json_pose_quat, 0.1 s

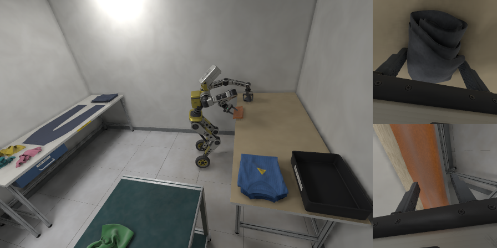R 395 -71 812, 80 -18 -58, -56 12 -82, 63. L 616 213 821, 5 -1 -100, 89 -46 5, 101. Base. Camera 34 -1970 1913, -11 84 -54, 99 5 -13
{"right": {"position": [0.395, -0.071, 0.812], "rotation": [0.288, -0.556, 0.692, -0.359], "gripper": 0.063}, "left": {"position": [0.616, 0.213, 0.821], "rotation": [0.020, 0.853, 0.522, 0.019], "gripper": 0.101}, "base": [0.000, 0.000, 0.000]}

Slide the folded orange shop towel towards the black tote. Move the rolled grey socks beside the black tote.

{"right": {"position": [0.397, -0.072, 0.811], "gripper": 0.056}, "left": {"gripper": 0.094}}
